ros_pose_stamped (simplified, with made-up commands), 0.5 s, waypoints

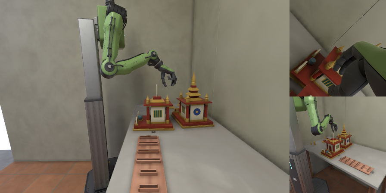R 387 -233 259, 7 -12 -99, 99 -7 8, 34, tips 15 22 125, 23 71 126, 6 71 125, -10 40 66. Base. Camera -26 -1039 354, 28 94 -19, 96 -29 -3
pose: {position: {x: 0.3869, y: -0.2334, z: 0.2593}, orientation: {x: 0.731, y: 0.679, z: -0.017, w: 0.068}}
gripper: {position: 0.0338}
thumb: {thumb_x: 0.0150, thumb_y: 0.0223, thumb_z: 0.1247}
index: {index_x: 0.0233, index_y: 0.0711, index_z: 0.1256}
middle: {middle_x: 0.0061, middle_y: 0.0712, middle_z: 0.1254}
ring: {ring_x: -0.0098, ring_y: 0.0402, ring_z: 0.0656}
base: {forward: 0.0000, left: 0.0000, turn_left: 0.000}

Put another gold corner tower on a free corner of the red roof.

pose: {position: {x: 0.3877, y: -0.2329, z: 0.2592}, orientation: {x: 0.731, y: 0.678, z: -0.017, w: 0.069}}
gripper: {position: 0.0336}
thumb: {thumb_x: 0.0151, thumb_y: 0.0223, thumb_z: 0.1248}
index: {index_x: 0.0233, index_y: 0.0710, index_z: 0.1256}
middle: {middle_x: 0.0060, middle_y: 0.0714, middle_z: 0.1255}
ring: {ring_x: -0.0098, ring_y: 0.0402, ring_z: 0.0657}
base: {forward: -0.0332, left: -0.0047, turn_left: 0.289}
